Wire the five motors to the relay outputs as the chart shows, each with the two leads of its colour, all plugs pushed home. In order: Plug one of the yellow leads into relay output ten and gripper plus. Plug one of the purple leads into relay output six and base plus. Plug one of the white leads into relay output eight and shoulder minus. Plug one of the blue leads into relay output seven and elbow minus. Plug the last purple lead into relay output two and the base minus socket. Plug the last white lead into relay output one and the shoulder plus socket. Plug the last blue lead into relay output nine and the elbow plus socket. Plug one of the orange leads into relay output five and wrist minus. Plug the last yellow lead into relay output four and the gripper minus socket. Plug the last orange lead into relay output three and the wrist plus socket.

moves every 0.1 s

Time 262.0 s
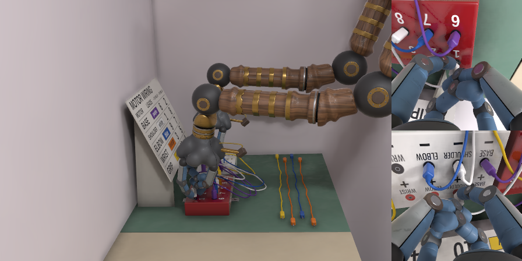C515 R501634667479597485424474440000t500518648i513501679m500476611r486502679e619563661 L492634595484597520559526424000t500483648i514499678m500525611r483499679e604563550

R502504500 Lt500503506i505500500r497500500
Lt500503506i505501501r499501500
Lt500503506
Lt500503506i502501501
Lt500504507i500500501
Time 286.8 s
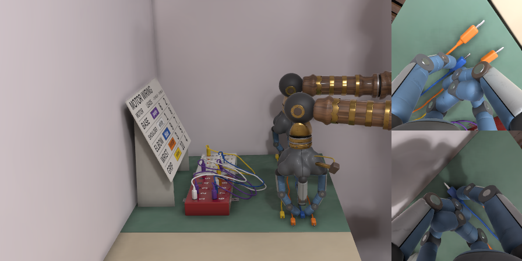C515 R578645706504595531489532406000t500517651i514500679m500476611r486500679e678572662 L564645579500600500488500401000t500483650i515500679m500525611r487500679e661572544

R495476500499501500500 L494476500t500497498
R487463500497501500500 L487463500
R477461500496500501500 L477461500t500496495
R468465500495500501500 L468466501t500496495
R464467500494500500500 L464468501
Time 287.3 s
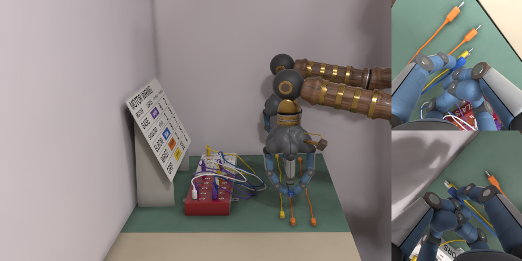C515 R571630705503596527488527404000t500517651i514500679m500475611r486500679e667572663 L556630580500600500488500401000t500483650i515500679m500524611r487500679e651572545

R463468501493500500500 L463470500t500496495
R462475501493500501500 L461476500
R459483501492500501500 L458482501
R456490500492500501500 L456490501
R454496500492500501500 L454497501
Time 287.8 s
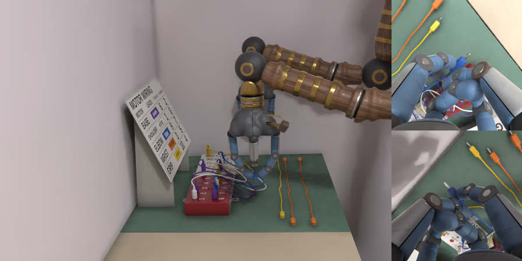C515 R546617705502599512488512401000t500517651i514500679m500476611r486500679e641570665 L530617580501600500488500401000t500482649i515500679m500524611r487500679e626570545

R454501500492500502500 L454502502
R457506500492500502500 L458508503
R470521498495500502500 L471522507
R483534496498500502500 L486534510
R494533495 L496532509
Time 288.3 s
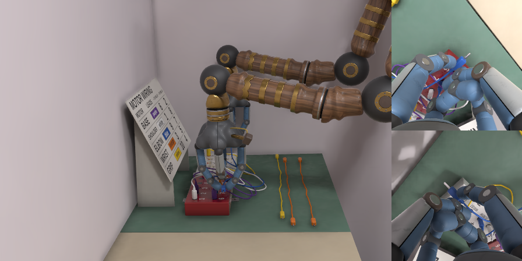C515 R525627703501600500488500401000t500517651i514500679m500476611r486500679e623565668 L511627583502600499488500401000t500483649i515500679m500524611r487500679e608565547

R499524496 L501524507
R501514498 L503513503
L502504500
hold
L501500500
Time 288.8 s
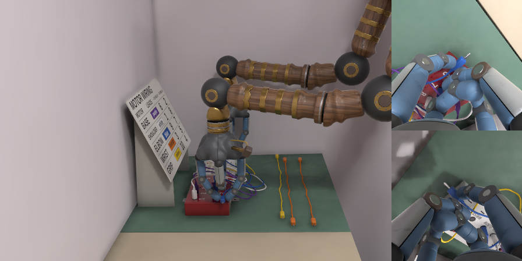C515 R525633703500600500488500401000t500517651i514500679m500476611r486500679e623565668 L511633585501600500488500401000t500482649i515500679m500524611r487500679e608565547

hold
R502500499 L501500500
R502505500 L501505500
R501510501 L501510500
R501509502 L501510499
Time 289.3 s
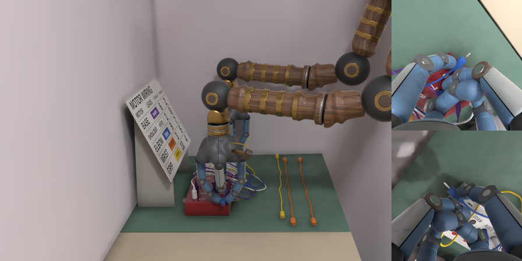C515 R525636703500600500488500401000t500517651i514500679m500476611r486500679e624565668 L511636585500600500488500401000t500482649i515500679m500525611r487501679e608565548

R501506501 L501507498
R501506501 L501506497
R501506501 L501506497
R501506500 L501506498
R501504500 L501505498
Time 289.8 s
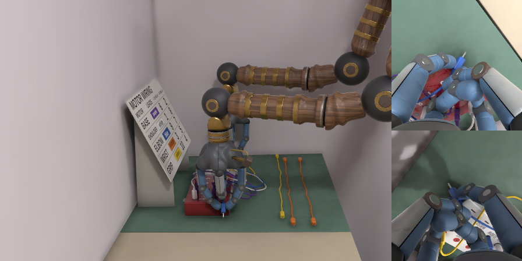C515 R525640704500600500488500401000t500517651i514499679m500476611r486500679e623565669 L510640584500600500488500401000t500483649i515500679m500524611r487501679e608565547

R501499500 L501499498
R501492500 L501491498
R501484498 L501483501
R501477494499501501500 L502477504
R502467489496506502500 L504467509504495501500
